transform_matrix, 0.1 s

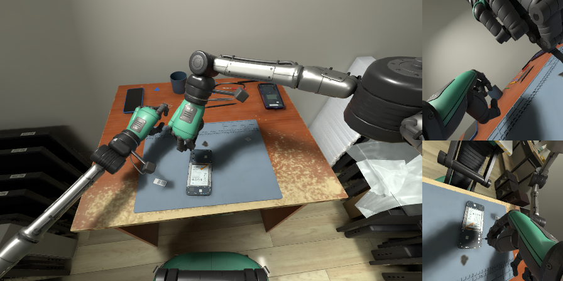R 450 57 841, 13 6 -99, -89 45 -9, 0, tips 12 38 124, 21 48 122, 4 55 123, -9 33 67, -19 34 62. L 570 159 825, 73 -26 -63, -52 38 -76, 10, tips 17 -29 107, 18 -65 108, 6 -43 74, -10 -40 66, -21 -40 60. Base. Head 0 44. Camera 148 0 1259, 60 0 -80, 0 -100 0
right matrix: -0.437 -0.890 0.130 0.450 -0.893 0.447 0.057 0.057 -0.109 -0.091 -0.990 0.841; gripper: 0.000; thumb: 0.012 0.038 0.124; index: 0.021 0.048 0.122; middle: 0.004 0.055 0.123; ring: -0.009 0.033 0.067; little: -0.019 0.034 0.062
left matrix: -0.440 -0.524 0.730 0.570 -0.887 0.383 -0.259 0.159 -0.144 -0.761 -0.633 0.825; gripper: 0.010; thumb: 0.017 -0.029 0.107; index: 0.018 -0.065 0.108; middle: 0.006 -0.043 0.074; ring: -0.010 -0.040 0.066; little: -0.021 -0.040 0.060
base: 0.000 0.000 0.000
head: 0.003 0.766

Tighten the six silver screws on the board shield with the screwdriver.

right matrix: -0.437 -0.890 0.130 0.450 -0.893 0.447 0.057 0.057 -0.109 -0.091 -0.990 0.842; thumb: 0.011 0.046 0.122; index: 0.020 0.047 0.122; middle: 0.005 0.049 0.120; little: -0.018 0.034 0.063
left thumb: 0.017 -0.028 0.107; ring: -0.010 -0.040 0.065
head: 0.004 0.766
